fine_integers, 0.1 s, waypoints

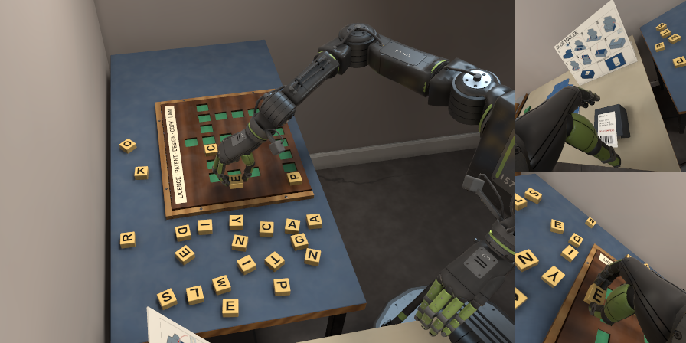R 492 -490 75, 0 0 -100, 92 -40 0, 29, tips 15 24 124, 24 68 125, 6 68 125, -10 42 56, -22 42 51. L 402 79 222, 1 0 -100, -100 0 -1, 96, tips 15 12 123, 21 -106 124, 4 -106 125, -13 -107 122, -28 -104 102. Base. Camera 934 306 1016, -38 -59 -71, -85 53 0
49174,-48959,7546,-26291,-17143,13,2893,1494,2433,12447,2363,6841,12539,641,6812,12532,-1028,4214,5592,-2181,4151,5080,40175,7910,22154,-22195,22190,-102,9600,1508,1196,12310,2109,-10567,12423,399,-10621,12529,-1253,-10687,12155,-2813,-10441,10220,0,0,0

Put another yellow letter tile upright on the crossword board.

48372,-55715,7583,-26878,-16312,-52,1426,1667,4227,11950,2267,6034,12354,565,5942,12281,-958,4161,5635,-2105,4068,5121,40171,7941,22146,-22232,22210,14,9600,1508,1196,12310,2109,-10567,12423,399,-10621,12529,-1253,-10687,12155,-2813,-10441,10220,0,-1,-1
